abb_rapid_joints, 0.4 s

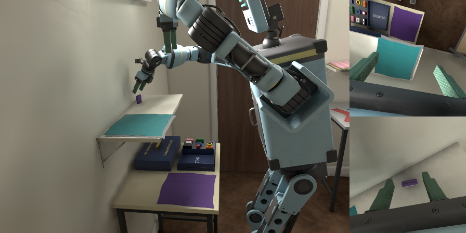R joints 115 27 -99 68 -107 72 61, 690 -230 409, 55 -14 -82, -28 -96 -2, 56. L joints 143 20 -89 72 -55 115 -120, 417 115 656, 0 0 -100, 0 100 0, 110. Torso joints 501. Base. Camera 229 1091 751, 18 -92 -35, -98 -17 -8
T_ROB_R: MoveAbsJ [114.6,26.9,-99.1,68.1,-107.3,72.3,61.0], vmax, fine, tool0;
T_ROB_R: g_MoveTo 55.9;
T_ROB_L: MoveAbsJ [143.4,20.0,-88.8,71.7,-55.3,115.2,-119.8], vmax, fine, tool0;
T_ROB_L: g_MoveTo 110.0;
Set_torso [500.5];
Set_base [0.0,0.0,0.0];

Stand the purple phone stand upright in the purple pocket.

T_ROB_R: MoveAbsJ [114.2,27.2,-99.3,68.6,-107.9,71.8,61.6], vmax, fine, tool0;
